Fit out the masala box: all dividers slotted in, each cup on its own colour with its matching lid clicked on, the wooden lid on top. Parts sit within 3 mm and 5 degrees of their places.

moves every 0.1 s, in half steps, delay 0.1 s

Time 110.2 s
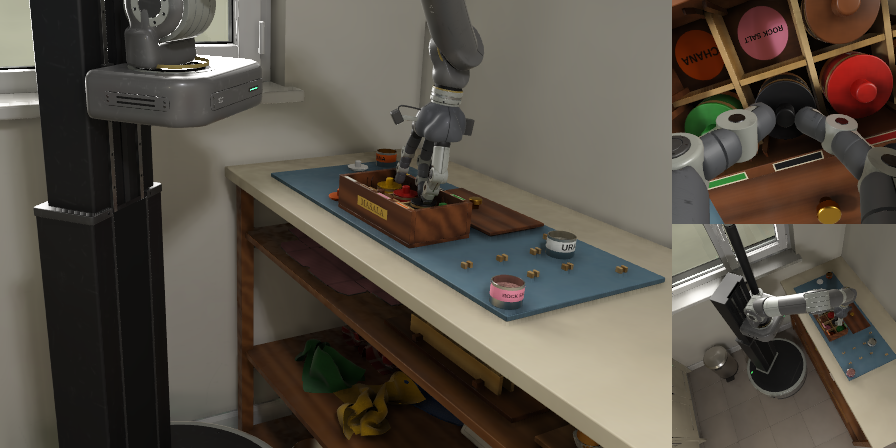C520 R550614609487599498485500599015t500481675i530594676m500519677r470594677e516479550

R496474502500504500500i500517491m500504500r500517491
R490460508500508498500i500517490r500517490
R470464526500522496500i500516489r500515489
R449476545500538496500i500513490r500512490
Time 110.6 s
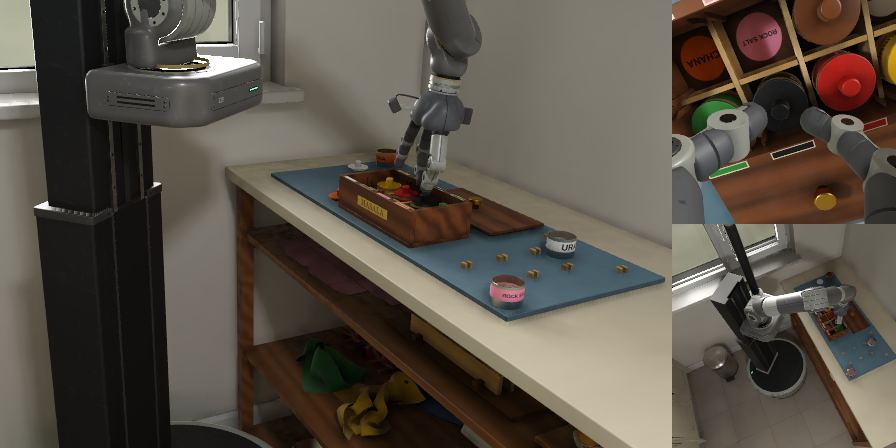C520 R549609609487599498488500599025t500475675i530610668m500523678r470611668e513475550

R433488561498550496500i500509492r500509492e475450558
R425496569498556494500i500505496r500506495e467438592
R423498571498558492500e465446592
R425498569498558494500i500501499e467460582
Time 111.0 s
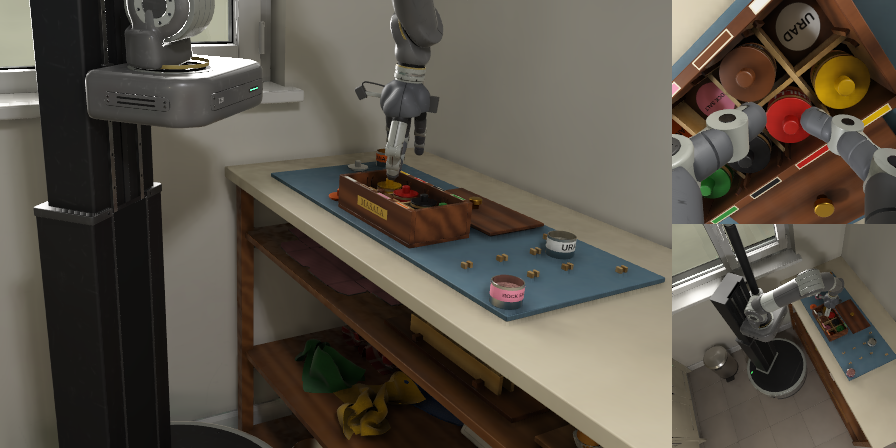C520 R533605624493600501529501596026t500474675i530625657m500523678r470624657e507464563

R425500565498556494500
R425504567498556494500i500501499
R425508569496556496500i500504496
R439530555496546496500
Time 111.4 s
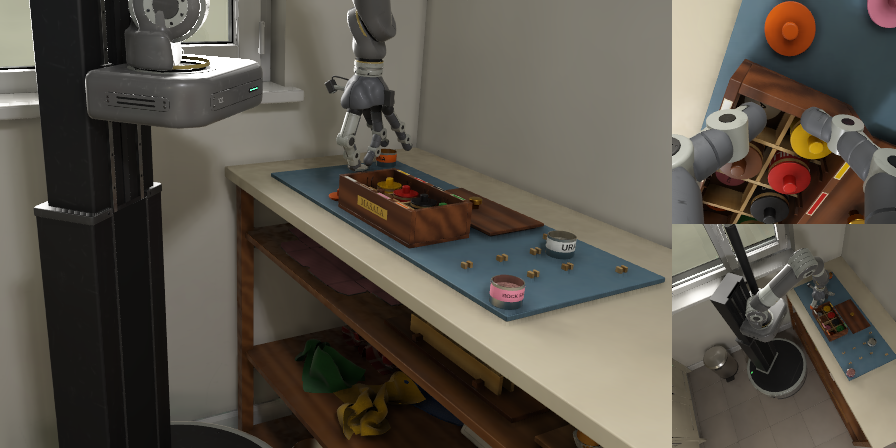C520 R516606639498600501567500574026t500474675i530622660m500523678r470625657e499456582

R456558539498534496500
R476564522500518500500
R492554508500506500500
R498532498
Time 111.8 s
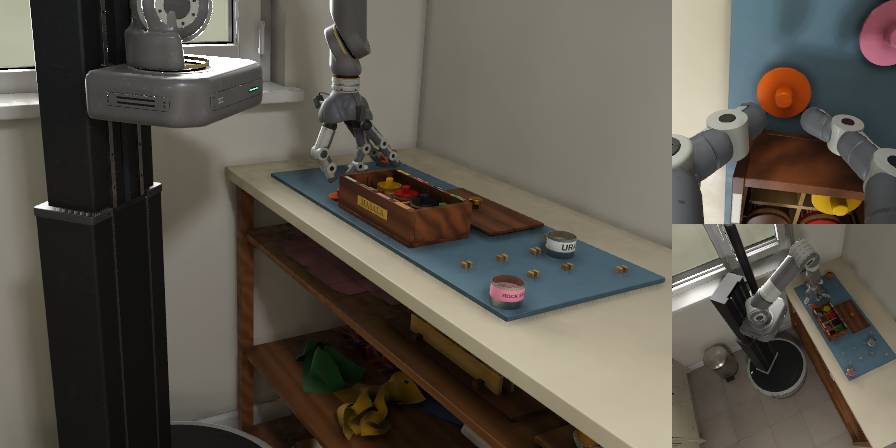C520 R508618647500600499581501558026t500474675i530622660m500523678r470625657e498460601

hold
R502500498
hold
hold
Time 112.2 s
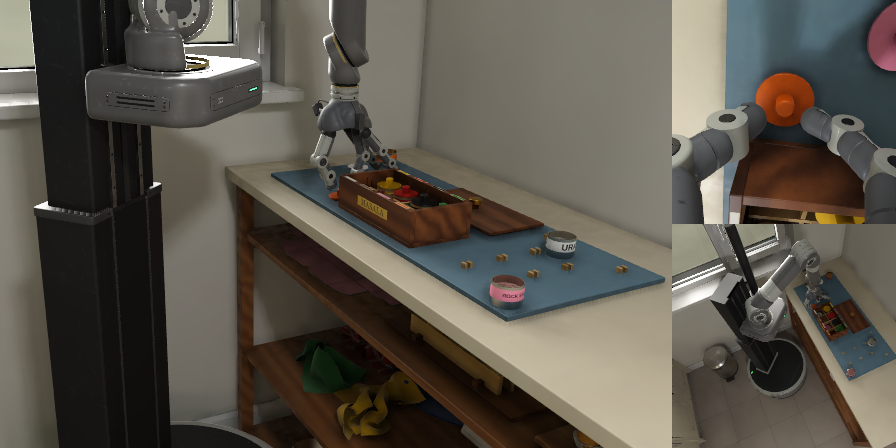C520 R508620646500600499582500558026t500474675i530622660m500523678r470625657e499463604

hold
R498510502t500504501i500503497m500496501
R500522502502500500500
R500520502t500504500m500496500
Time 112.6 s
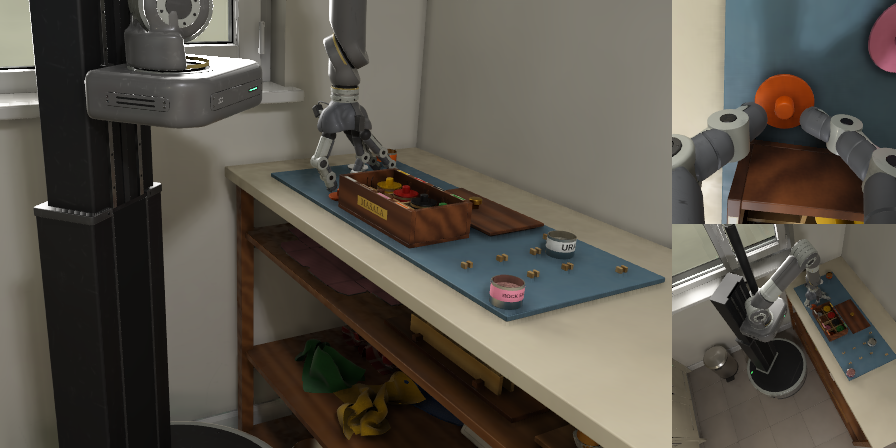C520 R508622647500600500581500558023t500476676i530621660m500522678r470625657e499463604

R500508500t500505500m500494500
R500502500t500505500m500494500
R500500500t500505500m500495500
Rt500501499m500498499
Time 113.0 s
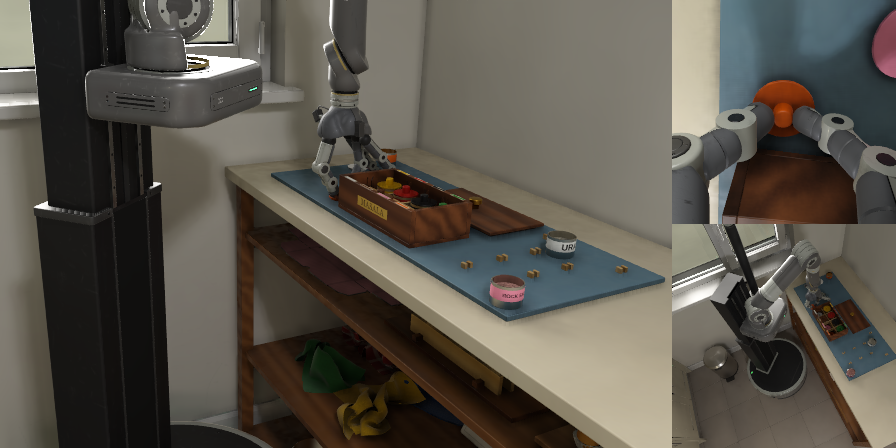C520 R508624647500600500581500558012t500481676i530621660m500516679r470625657e500465606

Rt500506497i500502498m500489495r500496503
Rt500513494i500498502m500479490r500493506
Rt500517493i500494504m500474488r500493506
R500496500i500493506r500492506
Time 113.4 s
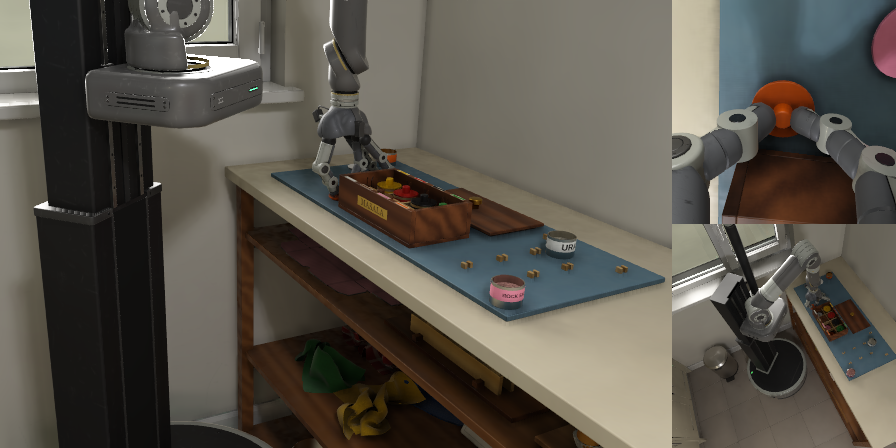C520 R508624647500600500581500558009t500482675i530619662m500514677r470620661e500465606

R502478502i500492506r500492506
R504458510500502500500i500492505r500492505
R512446532500504500500i500493504r500492505
R523446558500506500500i500495503r500492505
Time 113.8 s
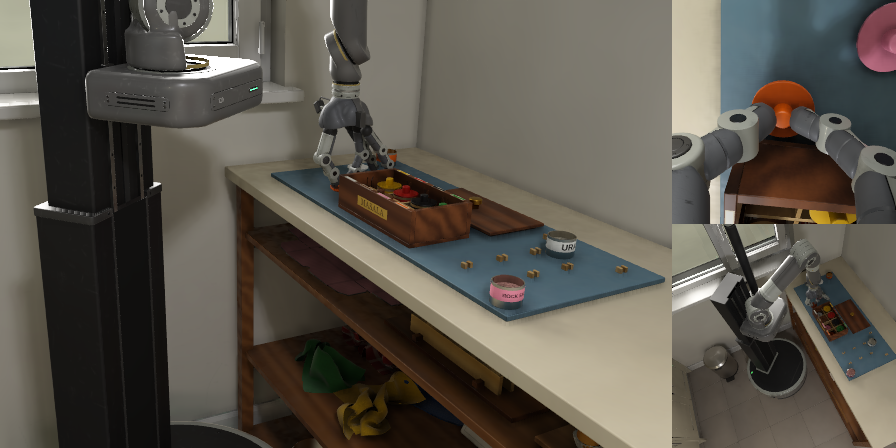C520 R509618649500600500582500557009t500482675i530608670m500514677r470610668e499462603

R535466586498510502500i500493504r500492505e512518512
R541488605498512502500i500493504r500492505e524544536
R543500611500514500500r500491504
R545502611500514500500i500496502
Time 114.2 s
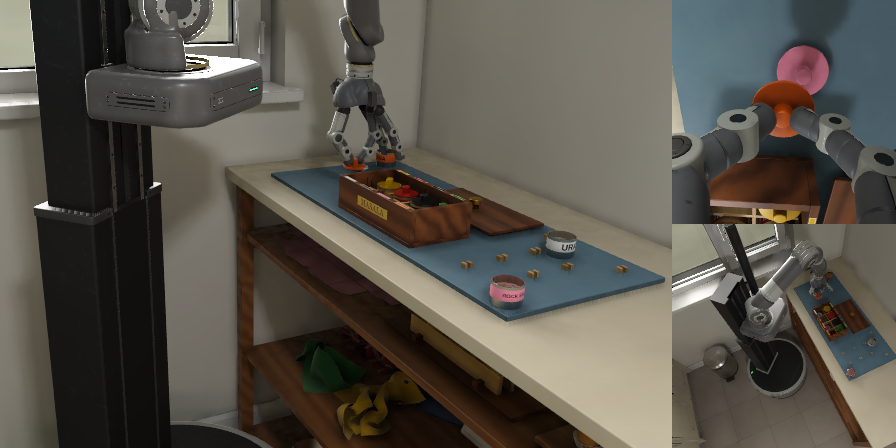C520 R517612668499600499586501550009t500482675i530601674m500514677r470601674e500465606

R543500611500514500500
R545500611502514498500i500498501r500498501
R545500613502512498500
R545500611502512498500
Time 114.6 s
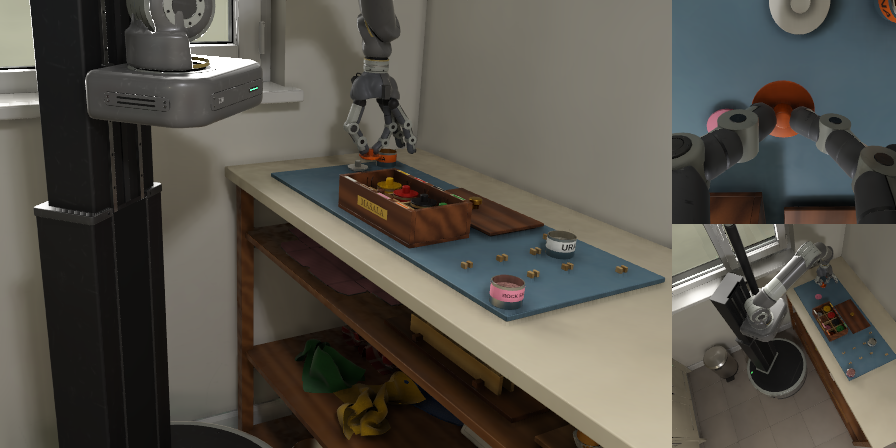C520 R527612693499600499591502540009t500482675i530598675m500514677r470595676e503479619

R541500601502512498500
R539500591502512498500
R533500574502510498500
R523498554502506498500
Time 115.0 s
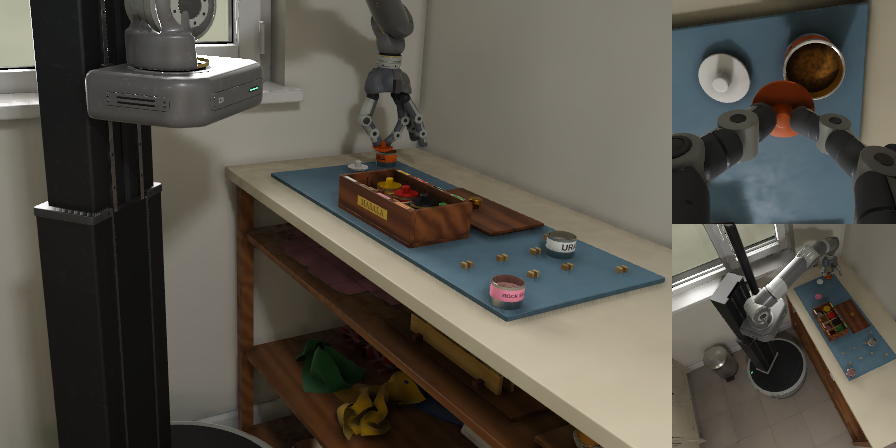C520 R535612715498600499595502532009t500482675i530598675m500514677r470594676e501496634

R514498530
hold
hold
R500498500
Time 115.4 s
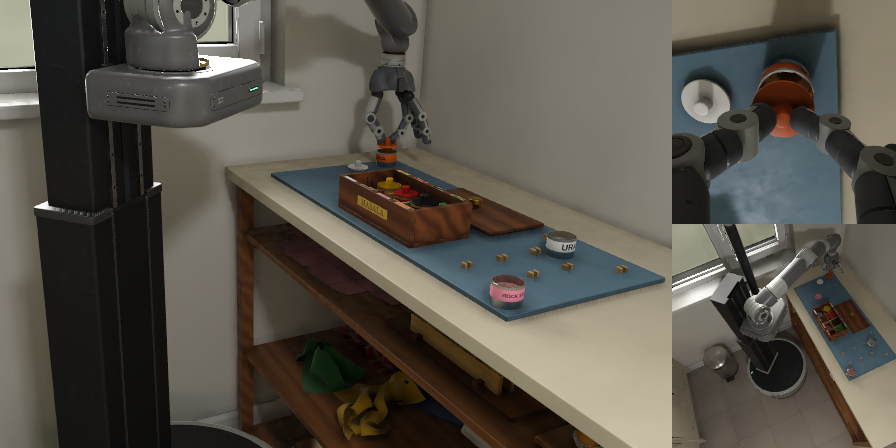C520 R538612721499600499595501530009t500482675i530598675m500514677r470594676e499504639

hold
R500506502
R500514504500502500500
R500518504
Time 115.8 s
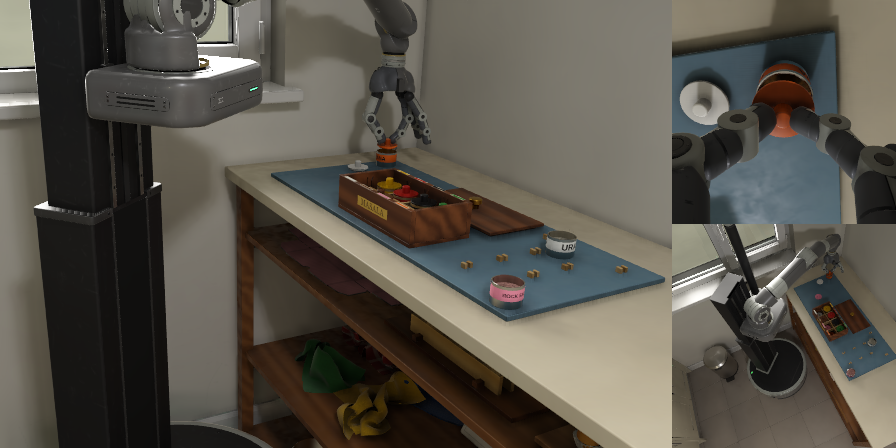C520 R538613721499600500595501530009t500482675i530598675m500514677r470594676e499504639

R500516504
R500518500
R500520498
R500520498
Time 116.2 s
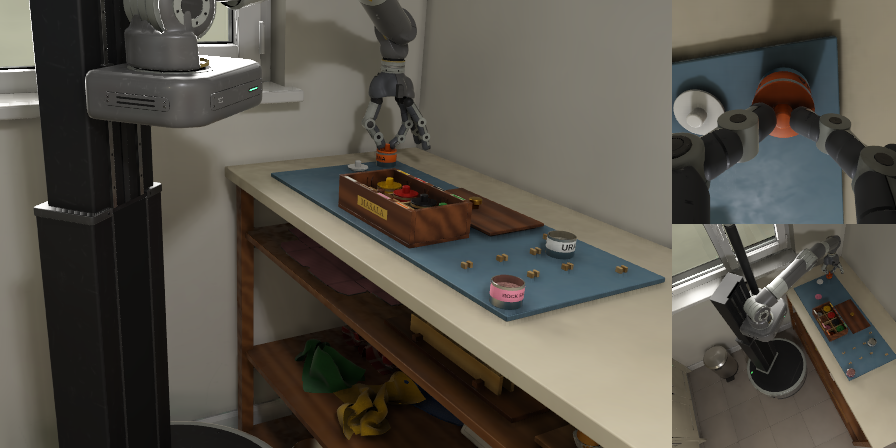C520 R538616722499600500596501529009t500482675i530598675m500514677r470594676e499507641

R500522500
R500524500
hold
hold
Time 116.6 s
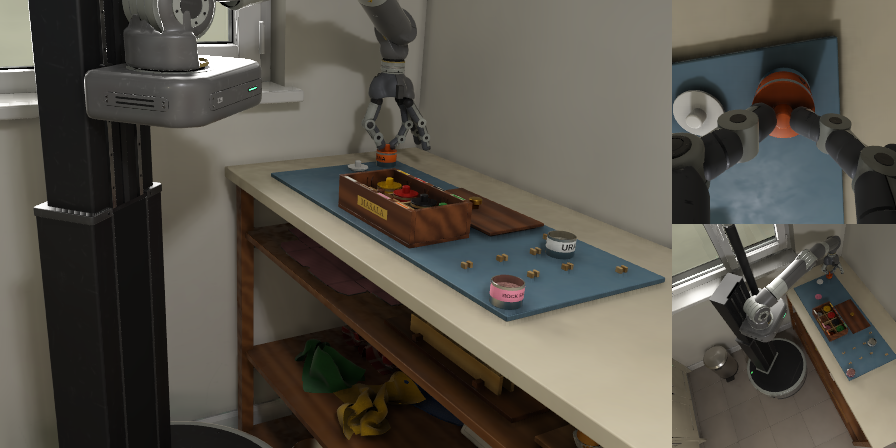C520 R538616722499600500596501529009t500482675i530598675m500514677r470594676e499508641

R500498498
R500472494500502500500e508474486
R502438476500510500500
R503412450500522498500
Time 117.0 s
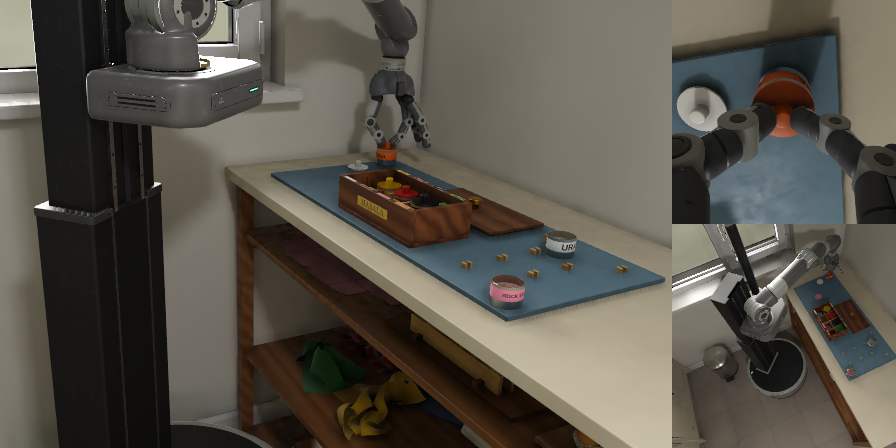C520 R538613721499600499596502528009t500482675i530598675m500514677r470594676e499506640

R505414418500536498500
R503432396500548500500
R504458380500554500500
R504480374498556500500
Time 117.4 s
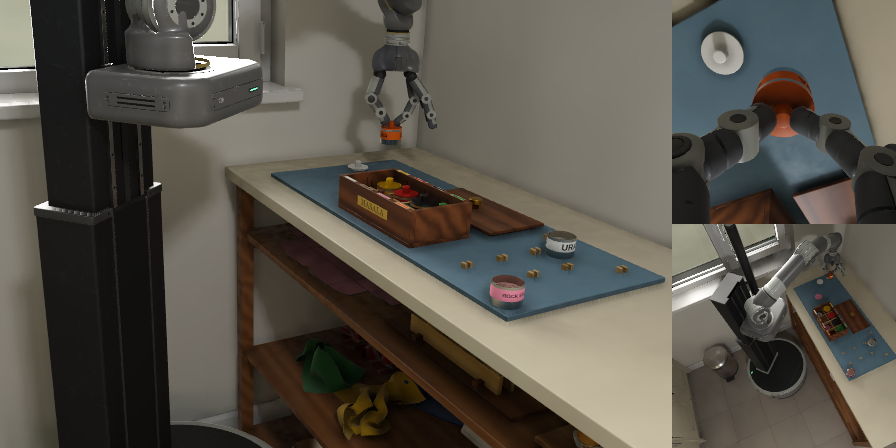C520 R539596702500600501600500498009t500482675i530598675m500514677r470594676e500482626

R504494372498558500500
R504498374498558500500e489440436
R504500374498558500500e487448440
R504500374498558500500e483452444
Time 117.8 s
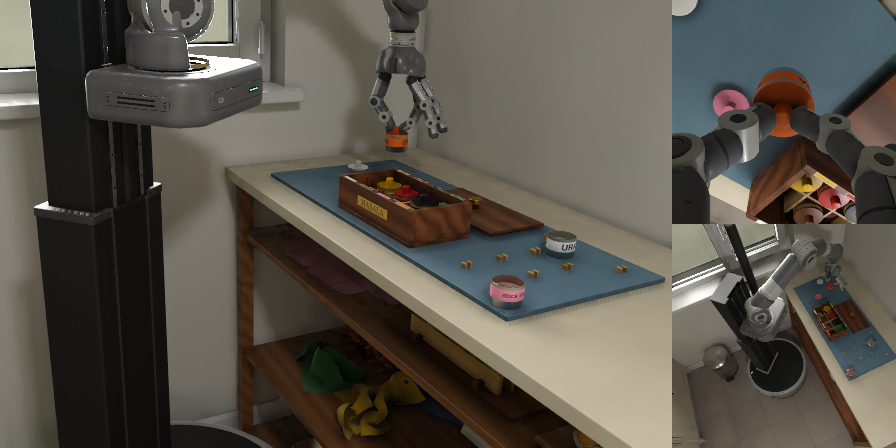C520 R540595674501600500589499455009t500482675i530598675m500514677r470594676e498465610

R504498374498558500500
R504498374498556500500
R504500374496556498500
R504500374496556498500
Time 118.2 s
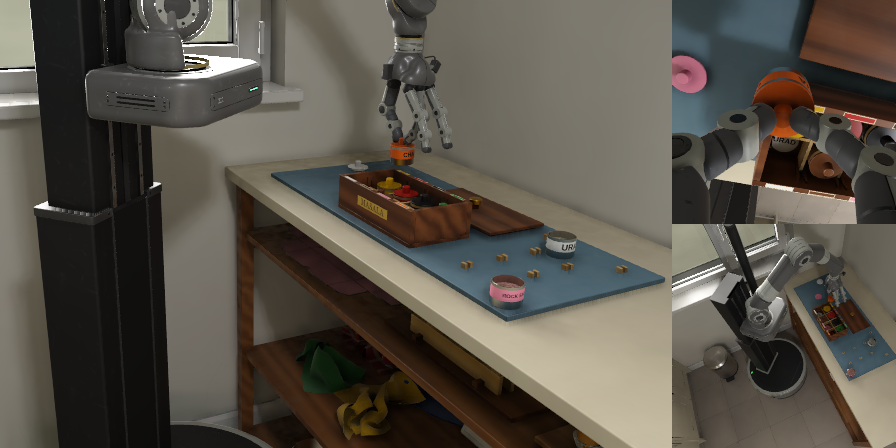C520 R541595646502600499561498421009t500482675i530598675m500514677r470594676e493455598

R504498376498558500500
R506498374498558500500
R506500374496556500500
R504500376496556500500e493486458
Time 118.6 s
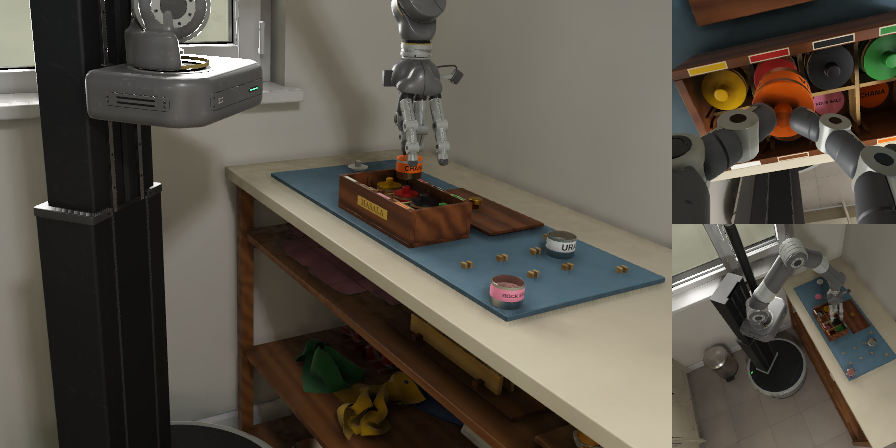C520 R542595618501600497520497402009t500482675i530598675m500514677r470594676e489449589

R504498380498554500500e495490458
R503500388498550502500e496494466
R503500418498538500500e498498478
R501500448498524500500e500498486
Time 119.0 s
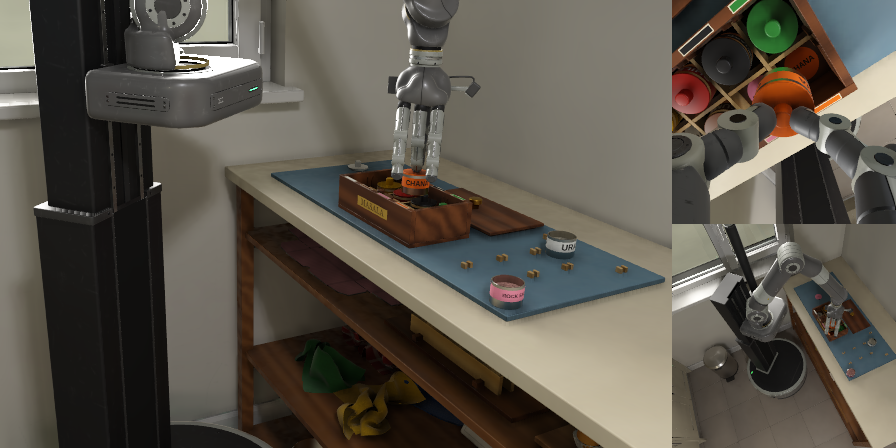C520 R543595592499600496480496402009t500482675i530598675m500514677r470594676e487446580

R502500476498512500500e502500496
Re502502502
R500500500
R500500500498498500500
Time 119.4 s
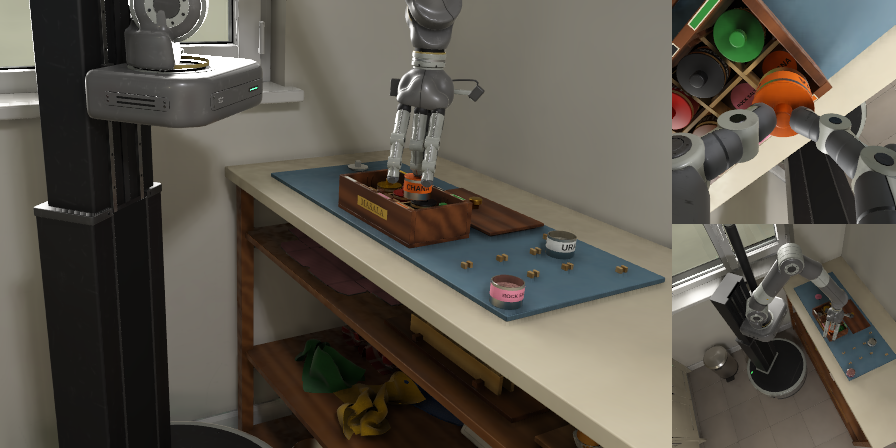C520 R543595587499600495472495404009t500482675i530598675m500514677r470594676e487446578

R500498500
hold
hold
R500526500
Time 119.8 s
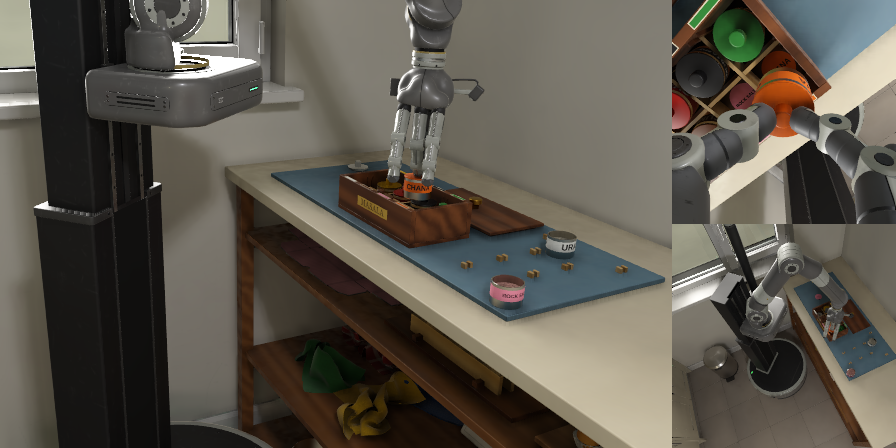C520 R543595587499600495473494404009t500482675i530598675m500514677r470594676e487446578

R500554500500500498500
R502570500
R500570500500500498500
R498556498
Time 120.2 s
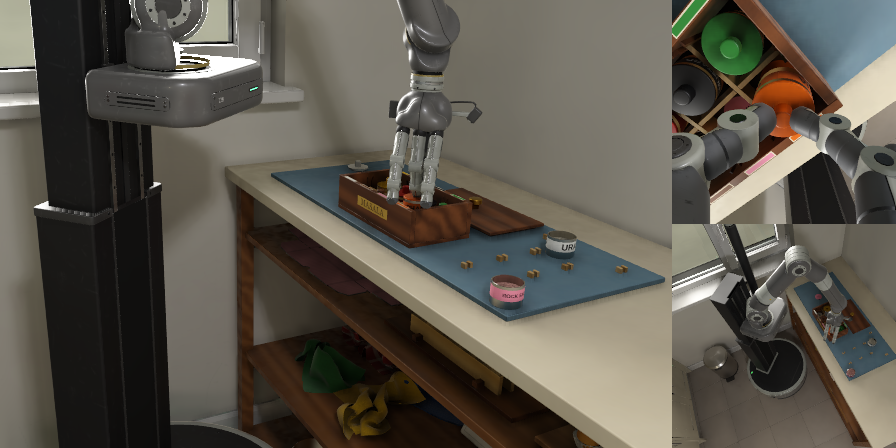C520 R543607587499600495473495404009t500482675i530598675m500514677r470594676e494451580

R498536498
R498516498
hold
hold
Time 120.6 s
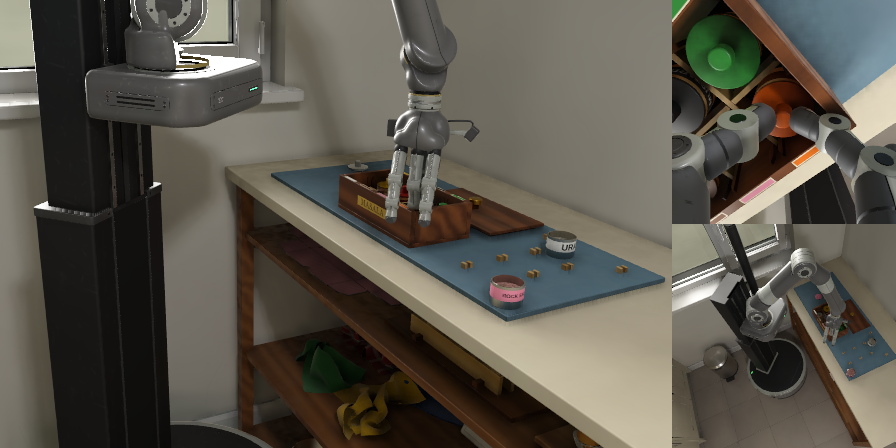C520 R543614587500600494473494404009t500482675i530598675m500514677r470594676e500456582

hold
Rt500508497m500487495
R500500500t500501500m500499500
R500498500t500499500m500501500
Rt500497500m500503500
R498496498t500496499m500503499
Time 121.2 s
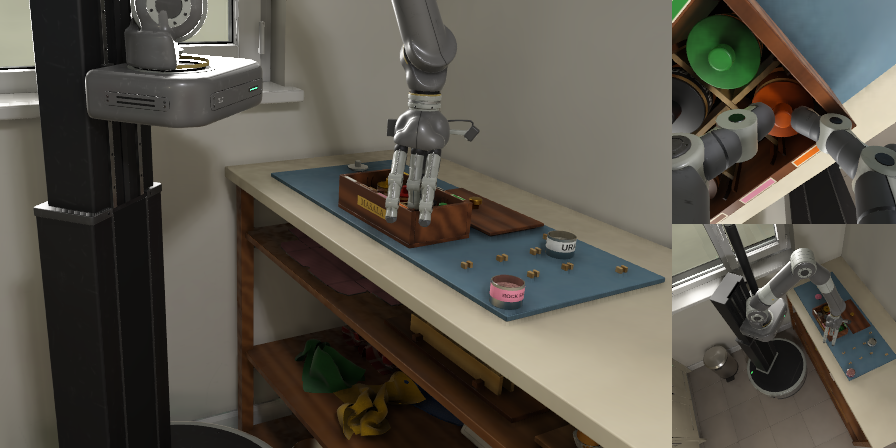C520 R543614587500600494473494404011t500481676i530598675m500515678r470594676e500456582

R498490500t500494500i500508496m500508500r500509496
R498476504500498500500i500516491m500509500r500519490
R498462512500494500500t500497500i500516490r500520488
R492464538500482500500t500499500i500511492m500502500r500516489
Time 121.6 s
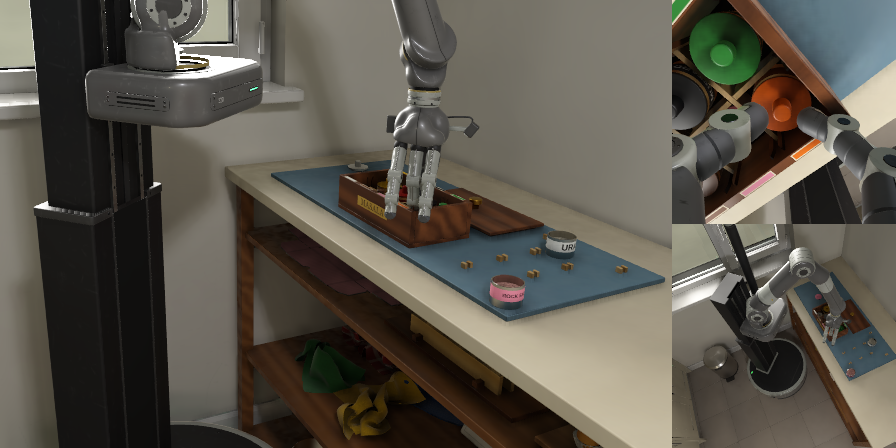C520 R543611587500600494474495404023t500475676i530606671m500522678r470603672e498454582

R487474566502468500500i500505496r500512490
R481488594502456500500i500507495r500509493e488496522
R477498612502446502500
R478500620502442502500r500503498
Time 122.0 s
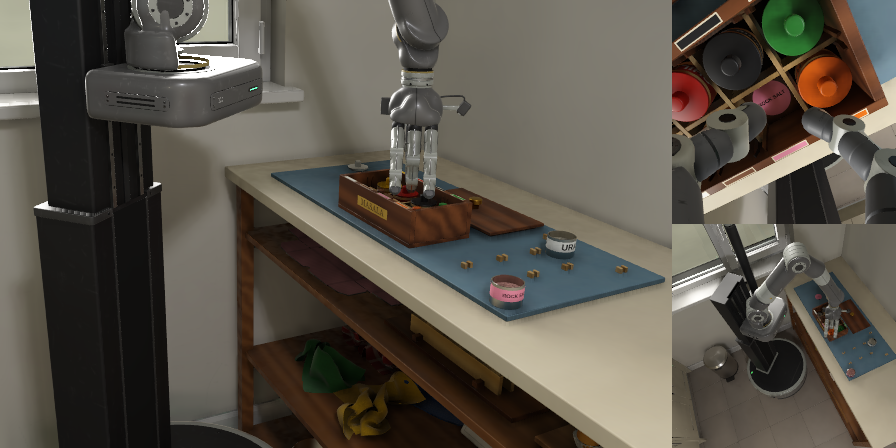C520 R540605601501600496496496400027t500474676i530614666m500524678r470622659e493451585

R478500622502442500500i500507494
R476500622502442500500
R476500620502442502500
R476500622502442502500i500502498
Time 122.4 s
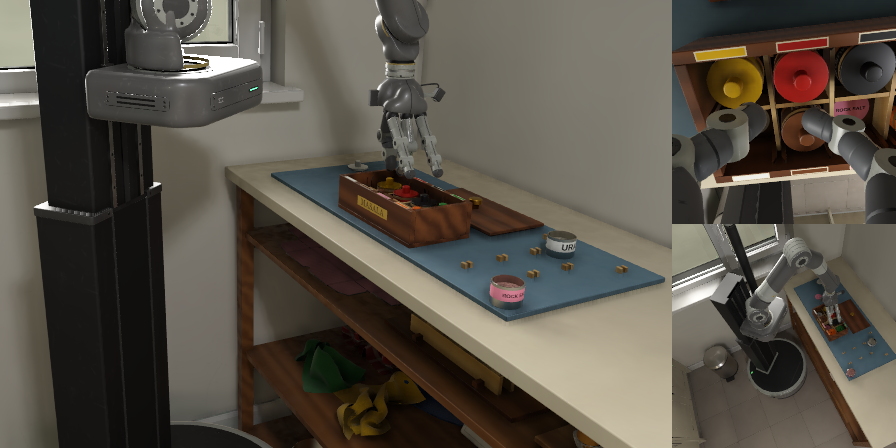C520 R535605628503600497540496409027t500474676i530623659m500524678r470625657e492453595

R478500622502442502500
R476500620502442502500e513530540
R476500620502442500500i500502498e515534540
R478500620502442500500i500503497e513538546
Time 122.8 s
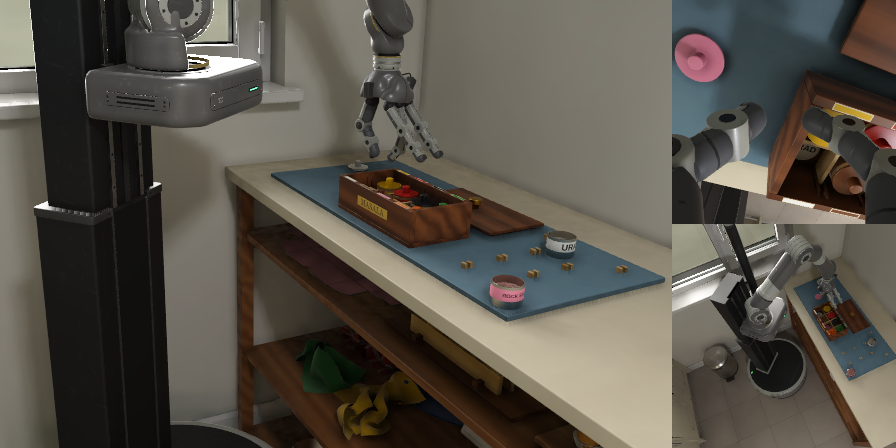C520 R529605656502600498577498436027t500474676i530623659m500524678r470625657e494459605

R476500622502440502500
R476500622502442502500
R478500620502444502500
R478504616500444502500
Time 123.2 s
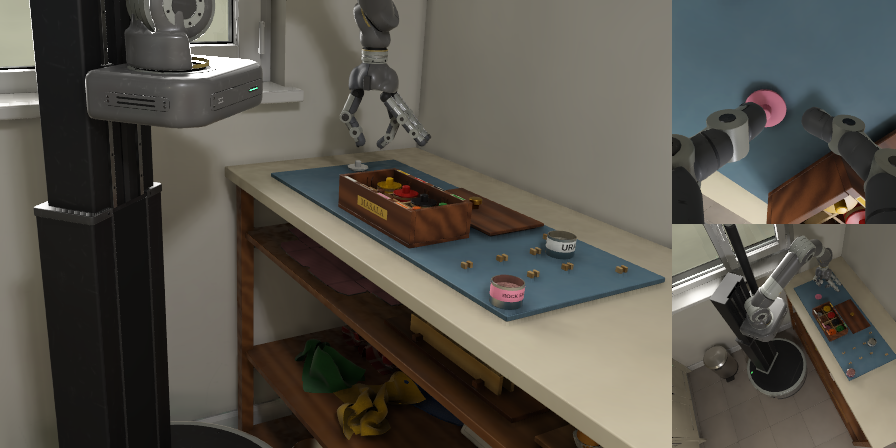C520 R524605683501600500597499476027t500474676i530622659m500524678r470625657e497468616

R479514606500448500500
R485540580502462500500
R491562552502474500500
R496564524
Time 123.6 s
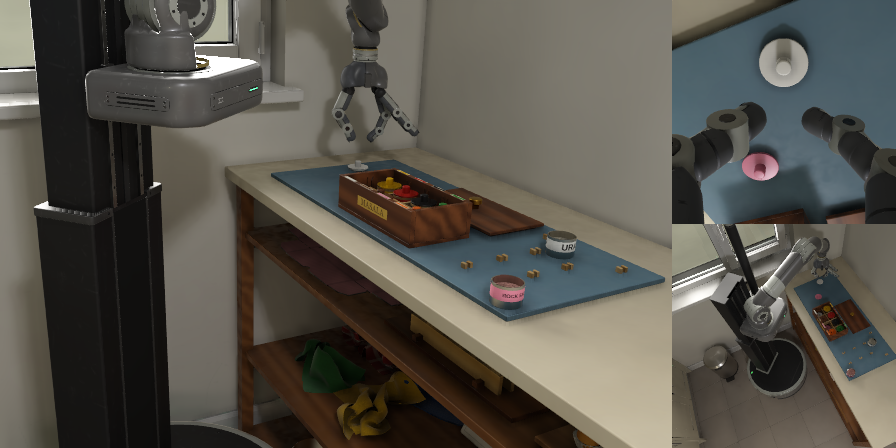C520 R520609706500600499599500514027t500474676i530622659m500524678r470625657e497482629

R498550506
R500526498
R502508496502500500500
hold
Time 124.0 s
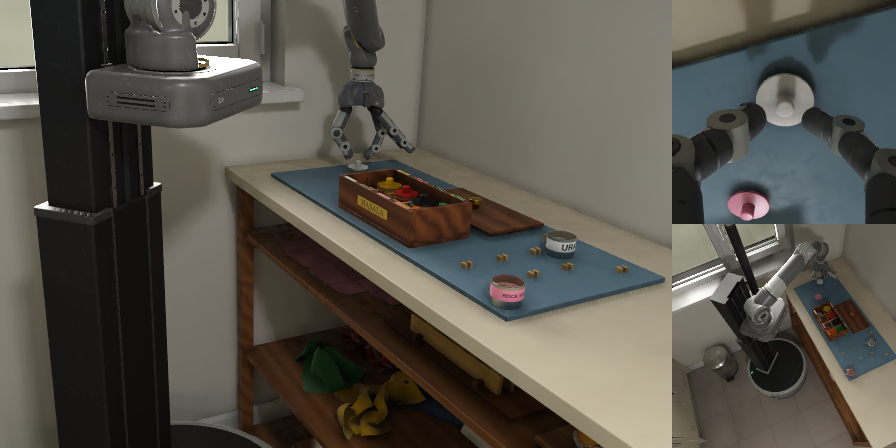C520 R519620709500600499598501519027t500474676i530622659m500524678r470625657e498491634

R500500498
R500502498t500504500i500502498m500497500
R500512500m500496500
R500522500t500504500
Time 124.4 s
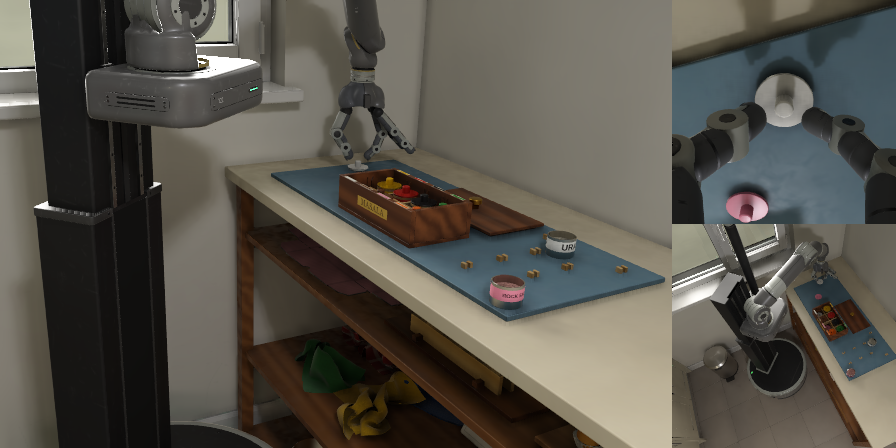C520 R519621709500600500598500520025t500475676i530622659m500523678r470625657e498491634

R500520500500500498500t500504500i500503497m500496500
R500510500t500504500m500496500
Rt500504500m500496500
Rt500504500m500496500
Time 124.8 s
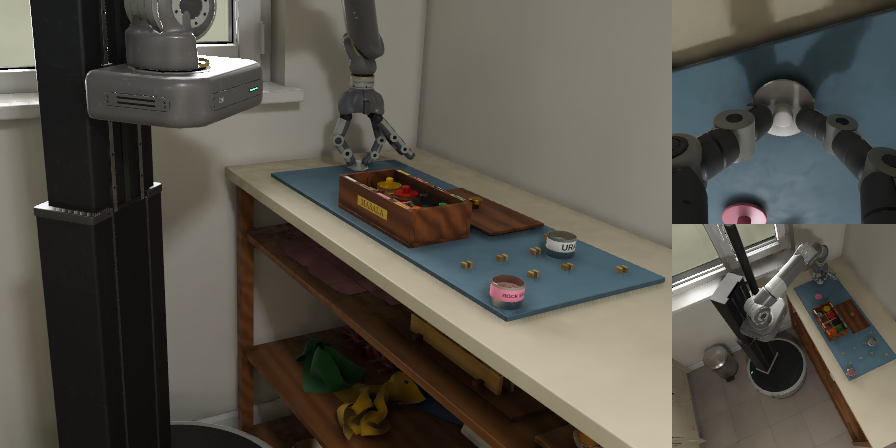C520 R519624709500600500598500520016t500480676i530621661m500519678r470625657e498493635

Rt500499500m500501500
Rt500505498i500503498m500491497r500498501
R500500498t500511495i500499501m500482492r500495504
Rt500516493i500494505m500475489r500493506
R502496498i500492506m500477489r500492506
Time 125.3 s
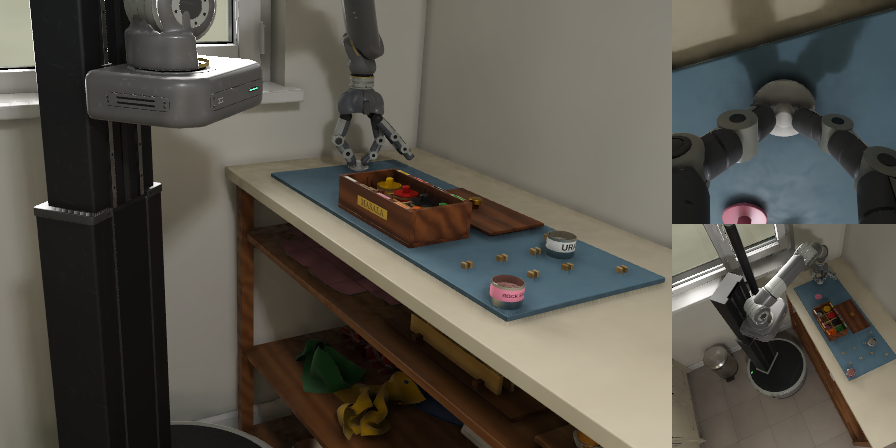C520 R519624709500600500598500520010t500482675i530622660m500515677r470622659e498493635

R502474496t500516494i500491507r500492506
R508452488i500493505r500492506e506468476
R524442462i500493505r500492505
R543448433i500496503r500492505
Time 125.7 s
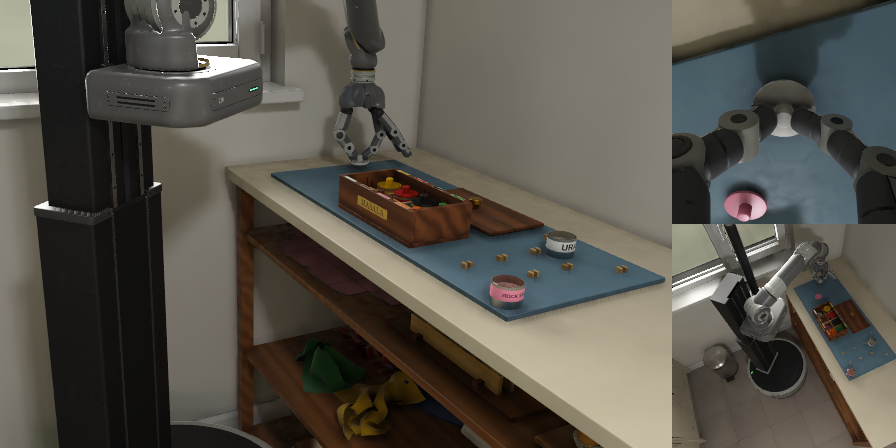C520 R520619708501600500598499520009t500483675i530612668m500515677r470613667e499489633

R559468411500500502500i500497502r500492505
R569490397i500499500r500492505
R573500389
R573500389
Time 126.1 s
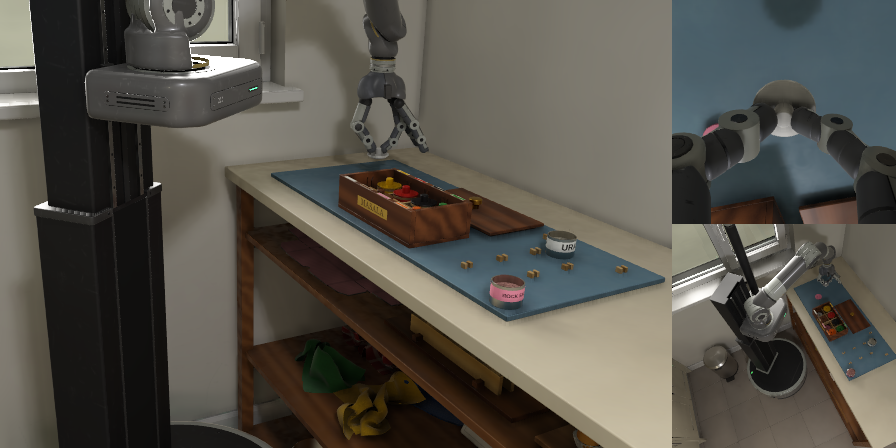C520 R532612690500600500598500520009t500483675i530606672m500515677r470603673e504479618

R571500389
R573500389
R573500389498500502500e527496426
R571500389e525502426
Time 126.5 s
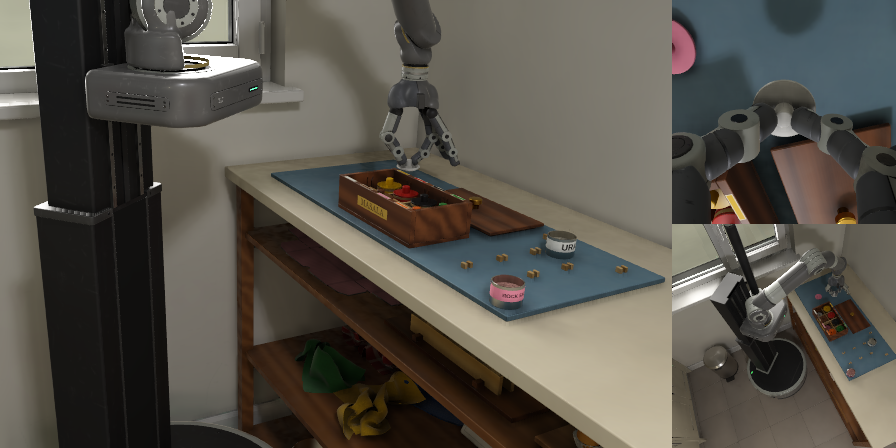C520 R548612665500600500598500520009t500483675i530601674m500515677r470599675e510476603

R573500391e521502430
R573498391e519504432
R573500389
R571502389
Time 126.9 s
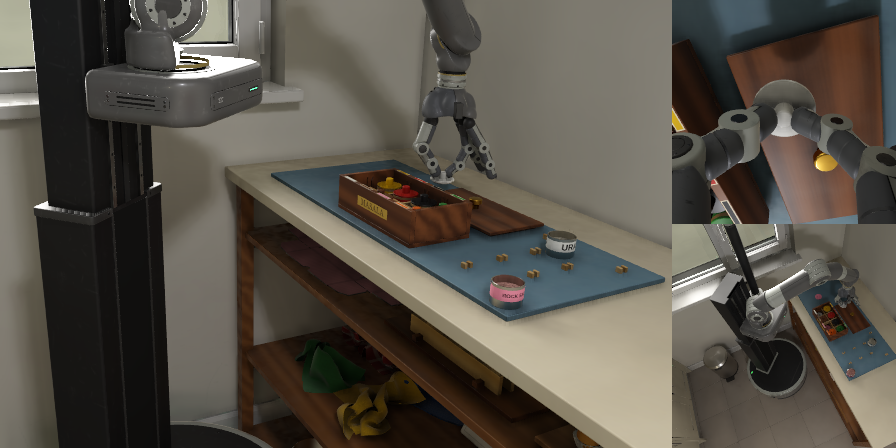C520 R565611640499600500598501520009t500483675i530601674m500515677r470599675e515476586

R573500389
R573498389
R573500391
R573500391
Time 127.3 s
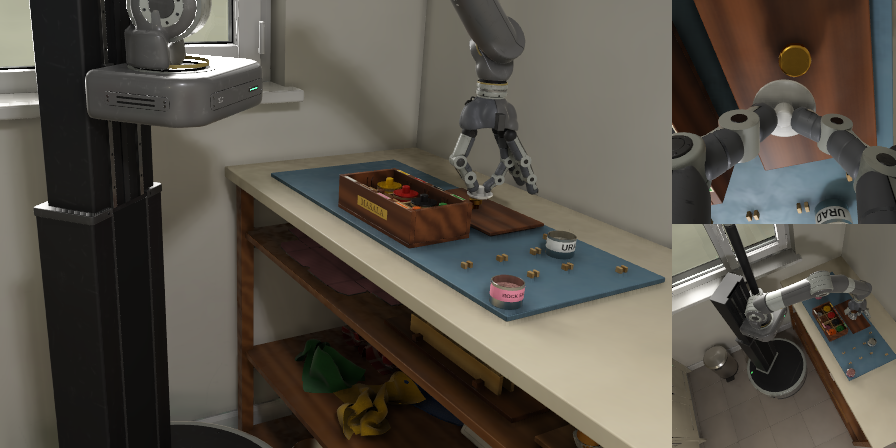C520 R581612616499600500598501520009t500483675i530601674m500515677r470599675e519480572

R571500391
R571498391
R569500393
R567500399e513548458
